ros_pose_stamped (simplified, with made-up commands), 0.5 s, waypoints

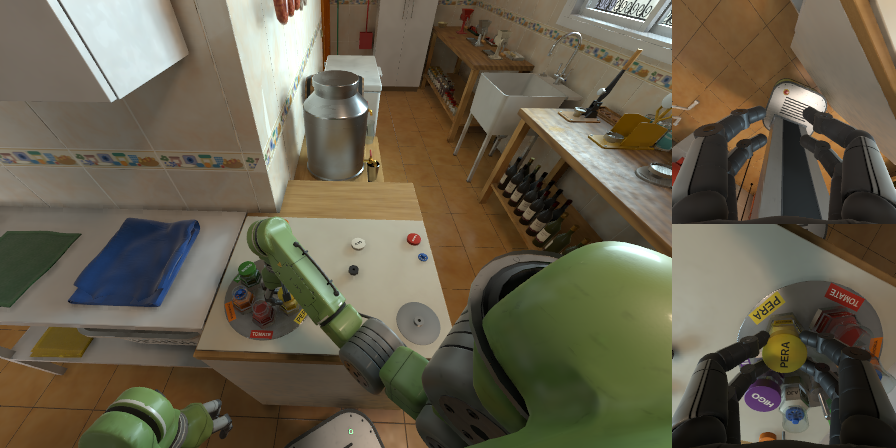R 474 -64 98, 0 0 -100, 9 100 0, 31, tips 19 -22 146, 18 25 146, -18 25 146, -18 -24 146. L 243 188 99, 0 0 -100, 36 -93 0, 40, tips 18 28 147, 18 -28 146, -18 -28 146, -18 28 147. Base. Camera 103 -35 766, 61 -30 -74, -45 -89 0
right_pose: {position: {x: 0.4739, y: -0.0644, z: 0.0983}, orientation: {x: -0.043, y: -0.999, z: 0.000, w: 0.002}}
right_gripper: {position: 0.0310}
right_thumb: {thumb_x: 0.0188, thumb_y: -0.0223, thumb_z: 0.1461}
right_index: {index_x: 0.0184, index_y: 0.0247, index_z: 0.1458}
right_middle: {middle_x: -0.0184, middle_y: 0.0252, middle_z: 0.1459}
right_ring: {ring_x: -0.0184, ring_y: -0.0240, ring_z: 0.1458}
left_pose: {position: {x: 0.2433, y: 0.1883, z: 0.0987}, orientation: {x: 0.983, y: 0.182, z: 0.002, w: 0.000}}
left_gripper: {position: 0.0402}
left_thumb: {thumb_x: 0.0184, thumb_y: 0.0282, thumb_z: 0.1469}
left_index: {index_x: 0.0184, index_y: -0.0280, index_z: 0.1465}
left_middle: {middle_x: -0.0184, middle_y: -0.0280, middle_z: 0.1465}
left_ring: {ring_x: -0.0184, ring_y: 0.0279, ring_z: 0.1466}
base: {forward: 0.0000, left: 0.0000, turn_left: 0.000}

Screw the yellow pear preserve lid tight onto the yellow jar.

right_pose: {position: {x: 0.4737, y: -0.0634, z: 0.0962}, orientation: {x: -0.462, y: -0.887, z: 0.003, w: 0.002}}
right_gripper: {position: 0.0161}
right_thumb: {thumb_x: 0.0175, thumb_y: -0.0009, thumb_z: 0.1370}
right_index: {index_x: 0.0204, index_y: -0.0073, index_z: 0.1328}
right_middle: {middle_x: -0.0164, middle_y: -0.0068, middle_z: 0.1319}
right_ring: {ring_x: -0.0164, ring_y: 0.0071, ring_z: 0.1328}
left_pose: {position: {x: 0.2430, y: 0.1883, z: 0.0984}, orientation: {x: 0.983, y: 0.182, z: 0.002, w: 0.000}}
left_gripper: {position: 0.0397}
left_index: {index_x: 0.0184, index_y: -0.0276, index_z: 0.1467}
left_middle: {middle_x: -0.0184, middle_y: -0.0276, middle_z: 0.1467}
left_ring: {ring_x: -0.0184, ring_y: 0.0282, ring_z: 0.1467}
base: {forward: 0.0000, left: -0.0002, turn_left: 0.000}
